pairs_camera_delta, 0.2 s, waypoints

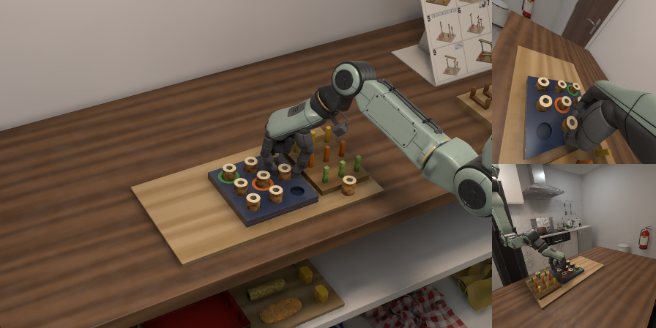R 84 5 1773, -3 78 63, -98 -14 13, 17, tips 19 31 148, 21 82 150, 8 53 80, -13 50 72. Camera 1174, 3 -78 -63

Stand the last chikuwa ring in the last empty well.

position x=+10 y=-16 z=-15 rotation rx=+0.0 ry=+0.3 rz=+0.2 grip=+7 thumb thumb_x=+0 thumb_y=-5 thumb_z=+0 index index_x=-1 index_y=+5 index_z=+0 middle middle_x=+0 middle_y=-1 middle_z=+7 ring ring_x=+0 ring_y=-1 ring_z=+6
